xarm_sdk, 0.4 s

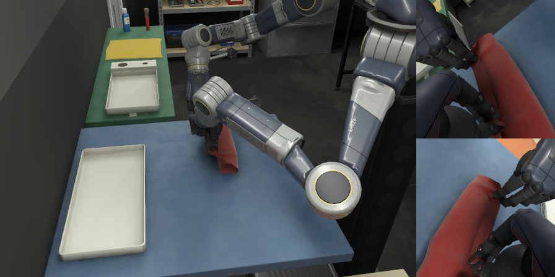R 412 -98 49, -1 0 -100, 4 100 0, 0, tips 15 38 125, 22 48 125, 7 48 126, -10 43 56, -22 42 51. L 412 40 50, 0 -1 -100, -3 100 -1, 0, tips 16 -38 125, 25 -48 125, 7 -49 126, -10 -43 56, -22 -42 51. Base. Camera 518 852 630, -10 -82 -56, -99 12 0
right.set_servo_cartesian([412.3, -97.6, 49.3, -180.0, -0.3, 178.0])
right.set_gripper_position(0)
right.move_thumb(14.5, 38.0, 125.2)
right.move_index(22.2, 48.3, 125.0)
right.move_middle(6.5, 48.4, 125.8)
right.move_ring(-10.1, 42.9, 55.6)
right.move_little(-21.8, 41.9, 50.7)
left.set_servo_cartesian([412.3, 40.2, 50.3, -179.7, 0.0, -178.2])
left.set_gripper_position(0)
left.move_thumb(15.6, -38.4, 125.1)
left.move_index(25.2, -48.4, 125.1)
left.move_middle(6.7, -48.5, 126.1)
left.move_ring(-9.9, -43.0, 55.9)
left.move_little(-21.7, -41.9, 50.7)
base.move(0.0, 0.0, 0.0)

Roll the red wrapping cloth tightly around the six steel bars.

right.set_servo_cartesian([416.8, -98.9, 14.1, -180.0, 0.0, 177.9])
right.set_gripper_position(4)
right.move_thumb(18.6, 66.0, 112.1)
right.move_index(19.2, 36.2, 119.0)
right.move_middle(4.5, 35.4, 117.9)
right.move_ring(-10.7, 42.3, 56.0)
right.move_little(-21.1, 41.0, 51.5)
left.set_servo_cartesian([416.7, 41.7, 14.6, -179.7, 0.3, -178.2])
left.move_thumb(18.7, -66.4, 112.1)
left.move_index(20.2, -37.4, 120.1)
left.move_middle(4.7, -35.5, 118.1)
left.move_ring(-9.9, -43.0, 56.9)
left.move_little(-21.7, -41.9, 51.7)
base.move(0.1, 0.0, 0.0)
